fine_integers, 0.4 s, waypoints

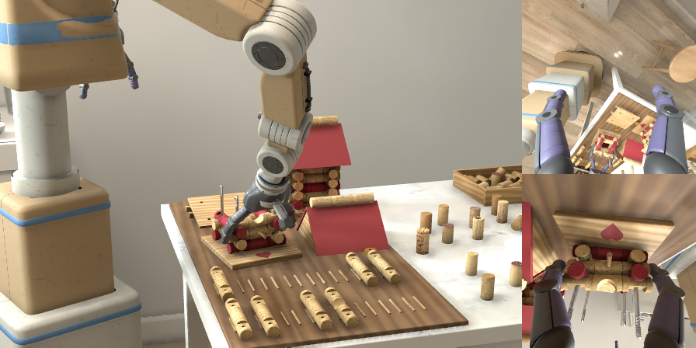R 335 -225 61, 18 55 -82, -97 21 -7, 124, tips 0 -75 146, 0 66 147. L 299 301 270, 0 0 -100, 98 17 0, 126, tips 0 75 146, 0 -74 147. Base. Camera -611 -1517 658, 57 77 -29, 80 -60 -1
33465,-22545,6137,-16453,20022,4403,12434,0,-7463,14592,0,6631,14689,29876,30091,27027,20169,24070,-1,12610,0,7455,14602,0,-7401,14657,0,0,0

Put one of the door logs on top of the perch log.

33431,-22596,6152,-16455,20017,4397,10116,0,-4872,15129,0,2996,14929,29880,30112,27024,20171,24072,3,12610,0,7455,14602,0,-7401,14657,-3,-5,-3
